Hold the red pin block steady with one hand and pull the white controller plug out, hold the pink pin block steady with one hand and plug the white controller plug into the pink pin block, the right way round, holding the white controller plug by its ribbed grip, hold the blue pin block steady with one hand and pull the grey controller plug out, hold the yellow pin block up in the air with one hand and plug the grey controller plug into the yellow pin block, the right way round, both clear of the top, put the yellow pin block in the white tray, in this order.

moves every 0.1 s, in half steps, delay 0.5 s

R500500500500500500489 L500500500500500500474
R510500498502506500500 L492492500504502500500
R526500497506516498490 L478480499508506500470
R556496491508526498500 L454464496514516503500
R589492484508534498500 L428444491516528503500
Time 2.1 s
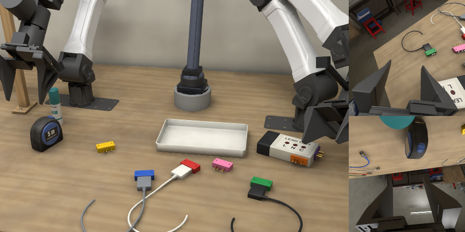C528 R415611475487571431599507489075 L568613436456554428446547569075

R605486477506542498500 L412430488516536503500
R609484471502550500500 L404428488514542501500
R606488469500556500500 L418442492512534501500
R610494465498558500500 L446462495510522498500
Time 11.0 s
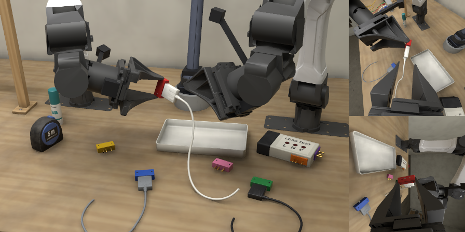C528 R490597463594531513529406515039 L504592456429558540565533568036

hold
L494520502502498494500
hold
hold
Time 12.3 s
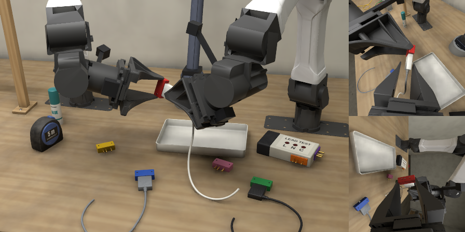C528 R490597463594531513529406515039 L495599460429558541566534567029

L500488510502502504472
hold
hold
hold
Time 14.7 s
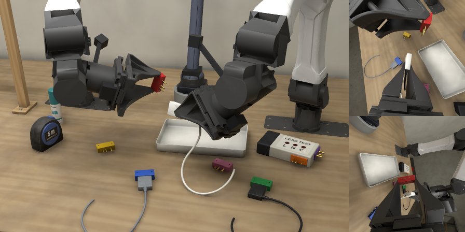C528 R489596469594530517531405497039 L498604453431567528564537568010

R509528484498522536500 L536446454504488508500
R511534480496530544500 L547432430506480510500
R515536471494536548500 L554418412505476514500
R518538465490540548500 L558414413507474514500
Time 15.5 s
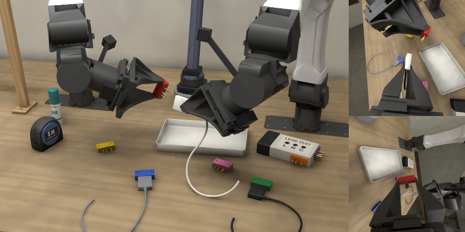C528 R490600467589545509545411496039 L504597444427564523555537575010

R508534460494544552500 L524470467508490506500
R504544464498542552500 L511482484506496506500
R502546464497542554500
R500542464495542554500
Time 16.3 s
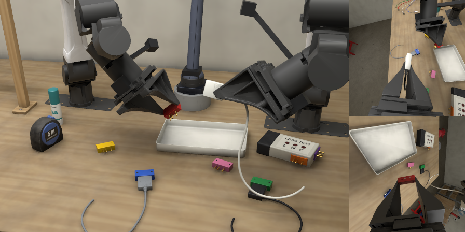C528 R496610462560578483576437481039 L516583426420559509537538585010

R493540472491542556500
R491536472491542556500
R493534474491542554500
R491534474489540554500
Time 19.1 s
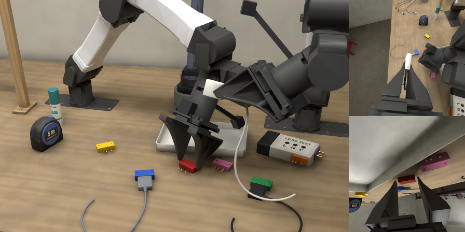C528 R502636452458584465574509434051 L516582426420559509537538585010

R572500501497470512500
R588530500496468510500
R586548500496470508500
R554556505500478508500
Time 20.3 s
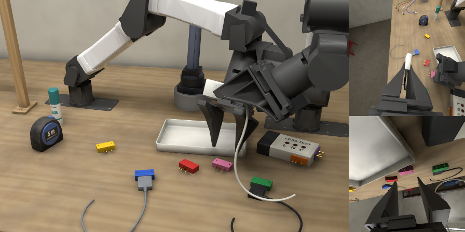C528 R521630453467582454586507450051 L516582426420559509537538585010

R498516494502498500500
R502516490502496492500
R503528488
R499534488502498492500
R498530490502500494500
R498524494502500496500
R500516498
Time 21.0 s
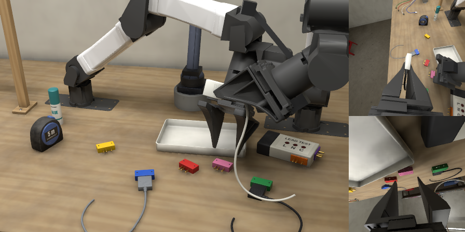C528 R522631452467582454587506450051 L516582426420559509537538585010

hold
R500512500504500498500
hold
hold
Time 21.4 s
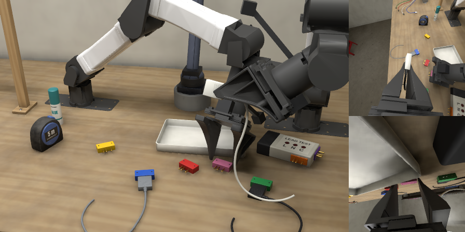C528 R520638452466583456587509451051 L516582426420559509537538585010

R504488500498500496500
R508468498494502494500
R510472496492502494500
R512480495490502494460
R510482492490502494460
R508484492490502496460
R506484494490502496490
R506480496492500496490
R506466502498498494490
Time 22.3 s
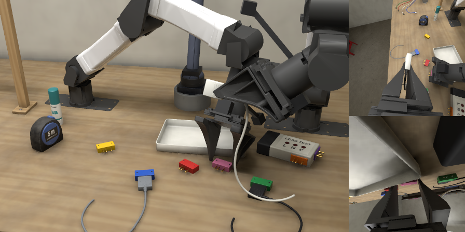C528 R520638452467583455587508451051 L516582426420559509537538585010

R508448506504492490500
R508436506507486480500
R506424506505478470500
R498418508504472460500
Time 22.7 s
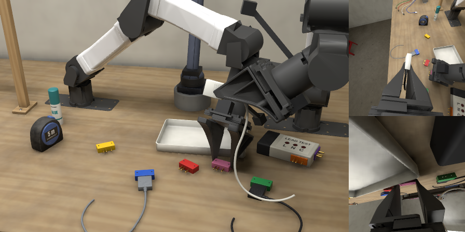C528 R521638452467583454586506450039 L516582426420559509537538585010

R490424504502466452500
R490432498500462448500
R496442496501458444500
R500444496499456444500
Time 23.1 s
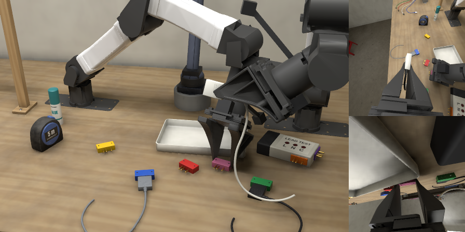C528 R521636452470584455588506452039 L516582426420559509537538585010

R504444500499454442500
R502440502497452442500
R502436504497452442500
R500434506497452444500
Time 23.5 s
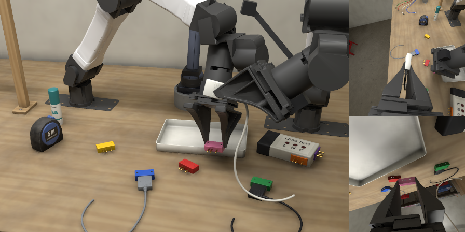C528 R515627455489589456592492462039 L516582426420559509537538585010

R496436510497452444500
R491438516499452446500
R485440523501452446500
R483440527501452446500
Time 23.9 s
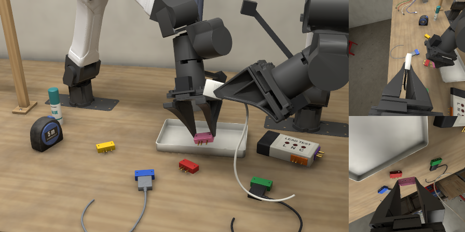C528 R510622455516590459593472477039 L516582426420559509537538585010

R483442531503452446500 L498494500502502504500
R480454535508452448500 L491492520500508504500
R478462537514454449500 L480492543498516504500
R478458533512454447500 L463498568494526506500
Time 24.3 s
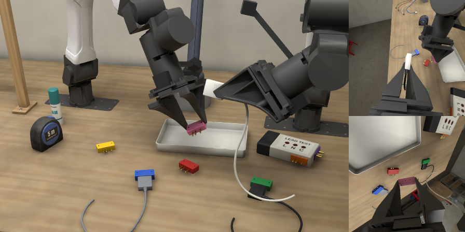C528 R506616456542584465587452491039 L516582426420559509537538585010

R476450533511454444500 L448508592492534508500
R476448533511454444500 L439522607492538508500
R476446533511456444500 L441532609492538508500
R475440527511458442500 L443552597496534506500
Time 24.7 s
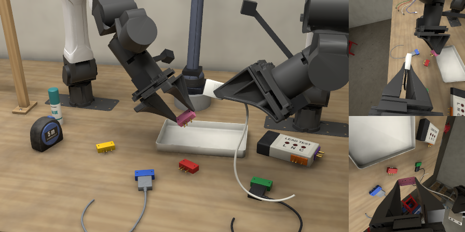C528 R501610457564574477576435502039 L516582426420559509538538585010

R475434523507460442500 L448568586500530502500
R477440517504466450500 L461568570500524500500
R481454513504472460500 L471558555500518498500
R487468513503480470500 L483540531
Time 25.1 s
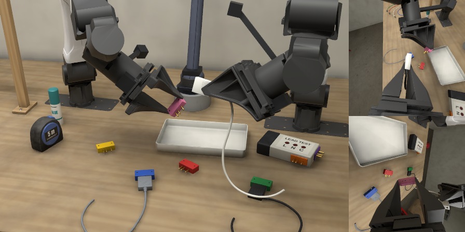C528 R497605459581558492559420511039 L509586438422559521550537578010

R493478512
hold
hold
hold
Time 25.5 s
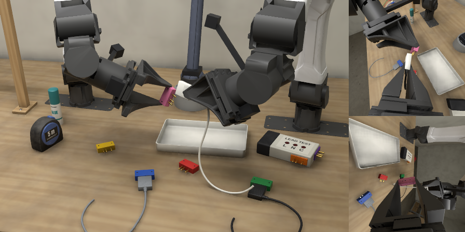C528 R492598460592540506538409516039 L502595452427559534562536570010

R502488502508502496500 L496504506504500496500
R502486504514504497500 L493496512
R504484506516504499500 L493496512506500496500
L493496512
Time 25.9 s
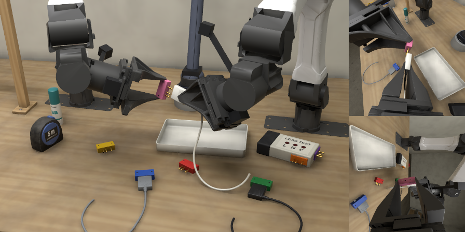C528 R491596462594532513530406517039 L500598455428559536564537567010

R502486506510502496500
L498496506
hold
hold
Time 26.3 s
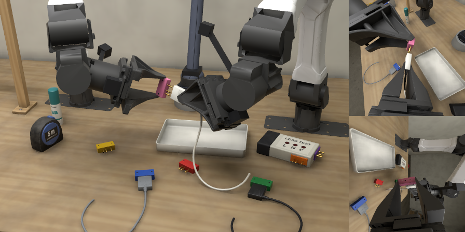C528 R491595463594532513530406515039 L500598455428559536564537567010

R502490502500500496500 L498496504
R502490500496500494500 L498496504500500500500
L496496504
R502490498
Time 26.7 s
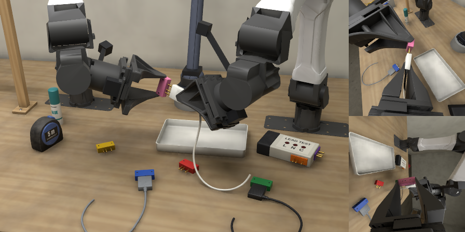C528 R491595463594532513530405511039 L500598456428559537564535568010

L496496506502500500500
L494496506504500498500
L494496508
R502490502 L492496510506500498500
R502492498496500496500 L489492516508500498500
R502494494492500496500 L487486523512502501500
R503500488490500498500 L487482529512504503500
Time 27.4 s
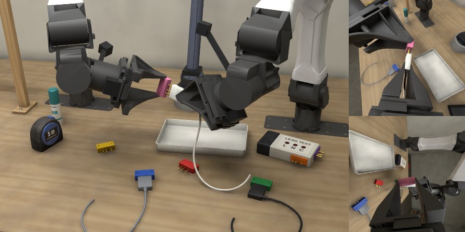C528 R491595462594531513530405513039 L499598456428559537564535568010

R503506484488500501500 L489480532512506505500
R503508482486500501500 L491478530512508507500
hold
hold
R504518456472504505500 L486460553517516517500
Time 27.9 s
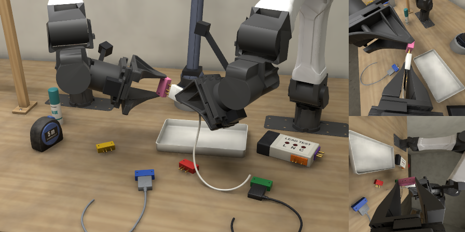C528 R492595462594531513529405513039 L499598456429559538564533570010

R507528430455506510500 L478438579525524525500
R508536404439508513500 L473416605534532534500
R512542380423508514500 L474394629544540540500
R511546352407512518500 L475374649556546547500
R512546330395514517500 L478356665566552553500
R512546324395516519500 L484352663570550551500
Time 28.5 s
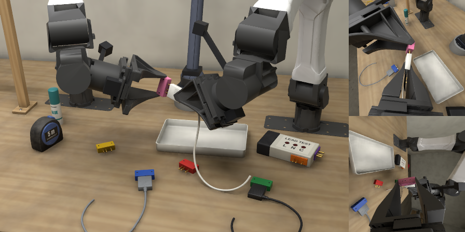C528 R492595462594531513530405513039 L498597457429559538564533569010

R510544328397516517500 L484356661568550551500
R507542350411514516500 L487376644560546543500
R506540376425510515500 L488398622548538536500
R502534404441508511500 L487420598539530530500
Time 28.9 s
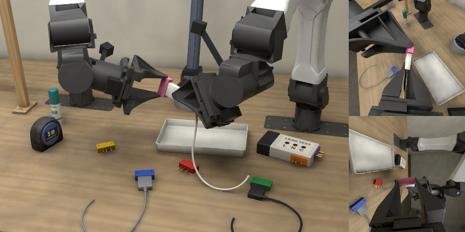C528 R492596462594532512530406515039 L497597459428557539565534568010

R501528430457506510500 L489442574527522521500
R498520454472504507500 L490462548517514515500
R497512476486502503500 L493480524508508508500
R496502496500502502500 L496496502500500502500
R496496510508502500500 L499508486494496496500
R496498506 L498504492496498498500
R496502500502502502500 L494498500498500500500
R496504498 L494496504500500502500
hold
hold
L494496504500500502526
R498504498
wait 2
L502494502
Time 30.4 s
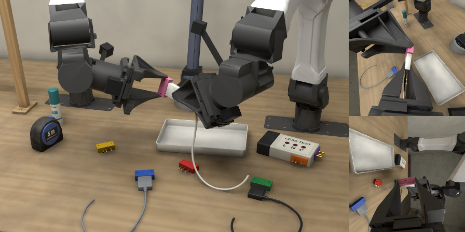C528 R492595462594531513530406515039 L498598458429559539565534567010

L526474491502502502500
R498504498500502504500 L551456478
R504510490497510512500 L562450465502500504500
R511516482495518522500 L560456453500494506500
R519524475492526534500 L563474445504488506500
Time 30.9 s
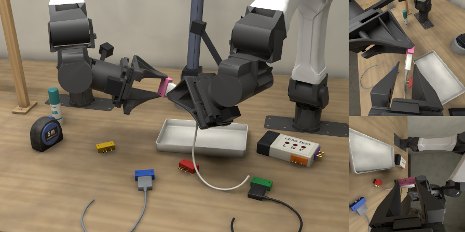C528 R492595462594531513530406515039 L497598458429559538565535567036

R525524469488532539500 L567490433506482504500
R532524461484536545500 L574492413504474504500
R532528455482540547500 L577488399502470506500
R530530449482544547500 L577484397500468508500
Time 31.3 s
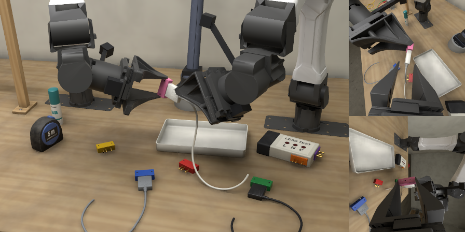C528 R492597462593534511532406513039 L504592452427559535563537569036

R526530447484546549500 L573482401500470508500
R524542449488546549500 L560486415500474506500
R520554453492546552500 L545488432500480506500
R516556457491544554500 L526490457500488506500
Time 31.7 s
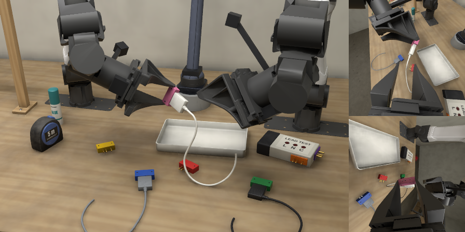C528 R497600459586550499550414513039 L515591440423559526553535577036

R514554459491544554500 L511492476
R512552457489544556500
R510552458489544556500
R508550462489544558500 L500494492
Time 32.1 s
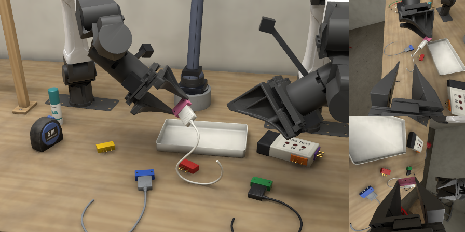C528 R502606456572568484569428507039 L526590426420558513540537584036

R506548464489544558500
R504546464487544555500
R504544464487544555500
R504544464485542555500
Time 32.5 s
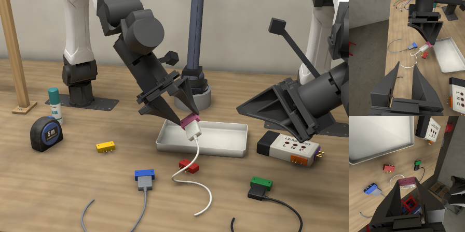C528 R506613452551581471584446498039 L527590424419558511538537585036

R504542464485542555500
R503540468485542555500
R501540472485542555500
R503540474484540553500
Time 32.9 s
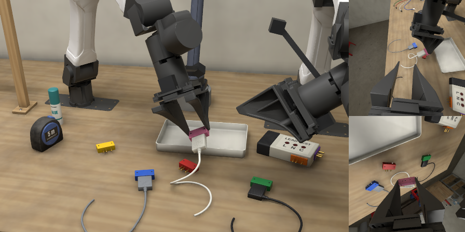C528 R510618448526588460593466487039 L527590424419558511538537585036

R505544480484538551500
R508560502486532541500
R509572526491526532500
R506564544495518522500
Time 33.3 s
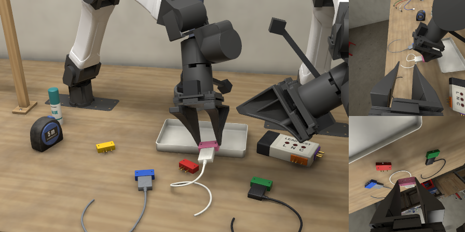C528 R515623443500587451595485473039 L527590424419558511538537585036

R508544544495510512500
R506534534498506508500
R497536526500504508500
R491532516500504508500
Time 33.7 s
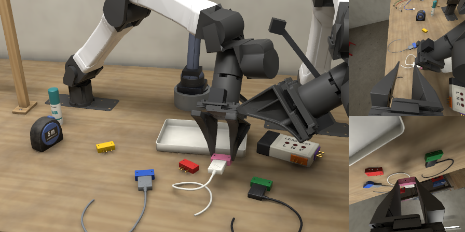C528 R520630441479582447592499461039 L527590424419558511538537585036

hold
hold
hold
R482526505503500512512
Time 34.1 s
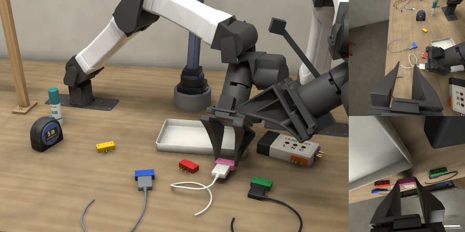C528 R522636448474581448591503459039 L527590424419558511538537585036

R476524509505498514500
R482492509504500510500
R492458508500500506500
R500446506
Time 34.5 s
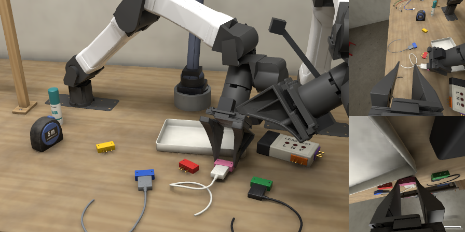C528 R522636449473581448591504458039 L527590424419558511538537585036

R508442500496500502503
R496448504498496496500
R467464512502490496504
R423472520504484496500
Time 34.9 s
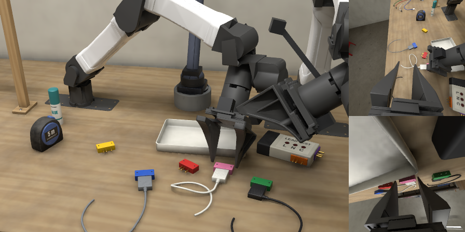C528 R520636450471581450591507459051 L527590424419558511538537585036

R395462521502476490500
R380452504499470484500
R378450488495462480500
R385460475493452480500
